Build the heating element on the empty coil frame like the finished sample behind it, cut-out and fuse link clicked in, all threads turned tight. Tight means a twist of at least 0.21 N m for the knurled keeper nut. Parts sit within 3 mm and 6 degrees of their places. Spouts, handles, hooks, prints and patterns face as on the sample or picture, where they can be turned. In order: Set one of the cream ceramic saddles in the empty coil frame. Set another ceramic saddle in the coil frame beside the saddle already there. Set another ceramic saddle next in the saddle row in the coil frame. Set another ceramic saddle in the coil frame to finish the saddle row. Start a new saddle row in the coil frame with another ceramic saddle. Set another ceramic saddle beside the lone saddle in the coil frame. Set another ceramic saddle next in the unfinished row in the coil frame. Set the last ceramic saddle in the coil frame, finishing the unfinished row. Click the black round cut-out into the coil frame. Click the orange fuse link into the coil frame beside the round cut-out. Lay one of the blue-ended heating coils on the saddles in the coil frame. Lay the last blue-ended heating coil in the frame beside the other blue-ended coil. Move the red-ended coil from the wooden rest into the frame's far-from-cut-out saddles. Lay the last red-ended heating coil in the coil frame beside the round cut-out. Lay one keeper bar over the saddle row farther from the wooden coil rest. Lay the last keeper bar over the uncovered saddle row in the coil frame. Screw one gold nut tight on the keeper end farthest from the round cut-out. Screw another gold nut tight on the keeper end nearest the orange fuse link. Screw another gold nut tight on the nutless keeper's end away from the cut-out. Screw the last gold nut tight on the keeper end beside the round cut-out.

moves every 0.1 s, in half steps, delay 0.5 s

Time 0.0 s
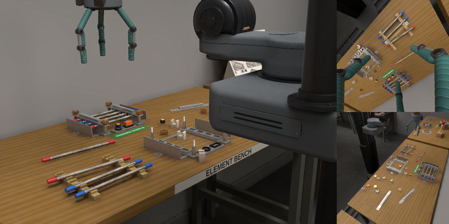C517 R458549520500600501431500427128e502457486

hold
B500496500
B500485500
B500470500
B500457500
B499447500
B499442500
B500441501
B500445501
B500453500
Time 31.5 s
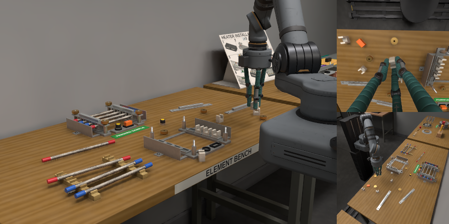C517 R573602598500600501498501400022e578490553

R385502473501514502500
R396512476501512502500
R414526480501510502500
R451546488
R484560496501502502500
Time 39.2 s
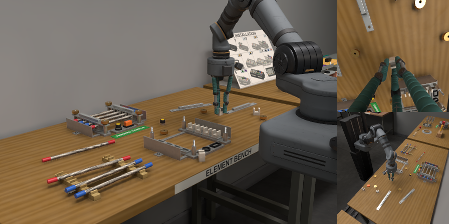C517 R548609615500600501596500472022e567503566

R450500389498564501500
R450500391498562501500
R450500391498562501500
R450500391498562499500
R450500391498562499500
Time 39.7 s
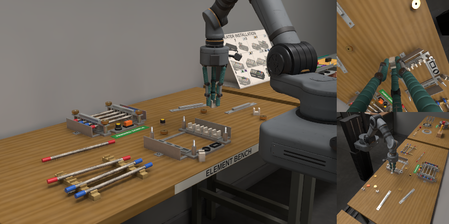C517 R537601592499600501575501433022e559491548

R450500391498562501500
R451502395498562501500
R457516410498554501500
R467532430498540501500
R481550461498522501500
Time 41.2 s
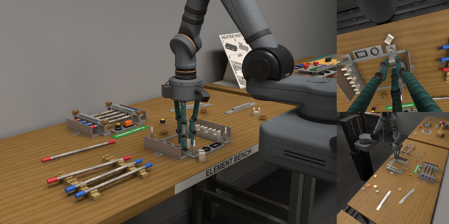C517 R512616538499600500478500403022e534490522

R496508501
R498508501
R500508500
R500506500
R500506500
R500508500
hold
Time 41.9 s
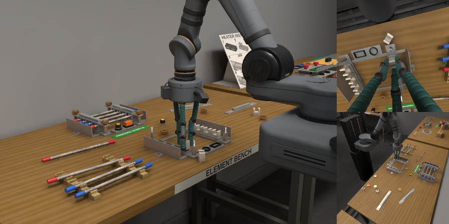C517 R511617538499600500477500403022e533491523

R500502500
hold
hold
R500500500500500500513
hold
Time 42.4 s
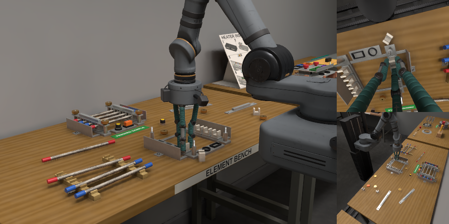C517 R511619538499600500477499403022e532492523

hold
hold
hold
hold
hold
hold
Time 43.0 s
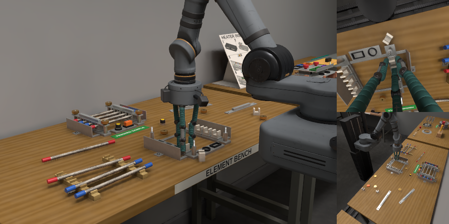C517 R511619538499600500477500403033e531492523

R500476500
R501450504
R510430514500498500500
R522426527500494500500
R544448555500488500500
R563478580499484498500
R573496596498482499500
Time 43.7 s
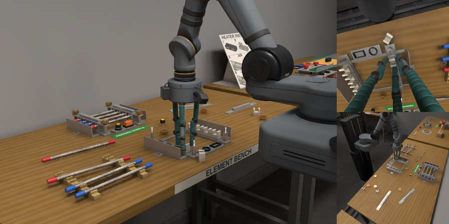C517 R511614538499600500477500403035e536489521

R574500600500480500500
R576500600502480499500
R576500598501480498500
R574500598499480498500
R574500600500480500500
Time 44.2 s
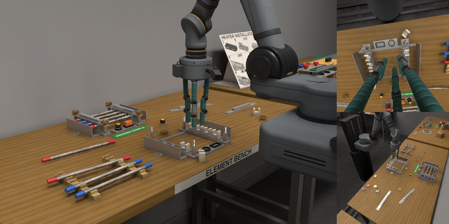C517 R524603555499600500488499401035e551485526

R576500600502480499500
R576500598502480499500
R574500598502482499500
R574500598502482499500
R574500598502480499500
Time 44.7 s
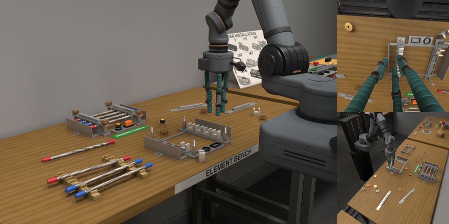C517 R545603582499600499507499400035e564488544

R574500600502480499500
R574502600504480501500
R574502600504480501500
R571502595502482499500
R562510585502484499500
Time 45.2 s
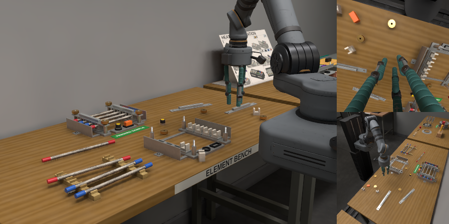C517 R566603609500600499525499403035e577496562

R541530559504488499500
R519544532
R504542514
R499530504
R498514501
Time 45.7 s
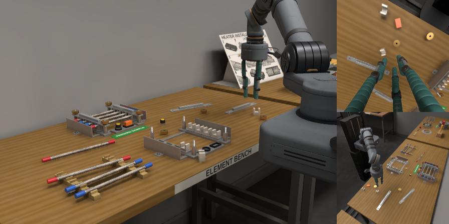C517 R586604634500600498542499409035e589513579

R500504500
hold
hold
hold
R502520499500504500500
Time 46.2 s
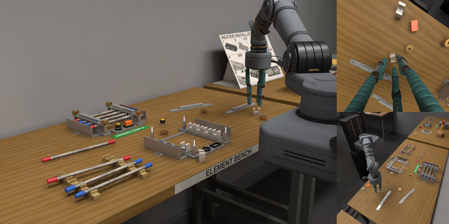C517 R588613638500600500544500410035e591519583

R506540498500508500500
R506542498
R502530499501502502500
R500516500
R500504500
hold
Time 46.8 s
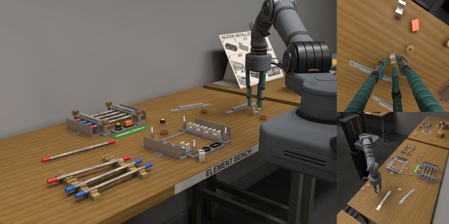C517 R589617638500600500541500409035e591521583

hold
R500500500500500500478
hold
hold
hold
